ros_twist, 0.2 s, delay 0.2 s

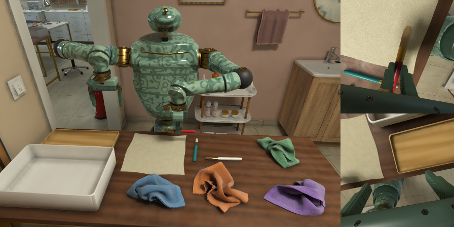R 450 -229 219, -1 0 -100, 0 -100 0, 110. L 432 86 74, -1 1 -100, -100 -1 1, 13. Base. Camera 1302 100 686, -86 -5 -51, -6 100 0

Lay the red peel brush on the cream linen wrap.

right_twist: {linear: {x: 0.000, y: 0.000, z: 0.000}, angular: {x: 0.00, y: 0.00, z: 0.00}}
right_gripper: {position: 0.110}
left_twist: {linear: {x: 0.009, y: -0.122, z: -0.056}, angular: {x: 0.00, y: 0.00, z: 0.00}}
left_gripper: {position: 0.009}
cmd_vel: {linear: {x: 0.000, y: 0.000}, angular: {z: 0.00}}
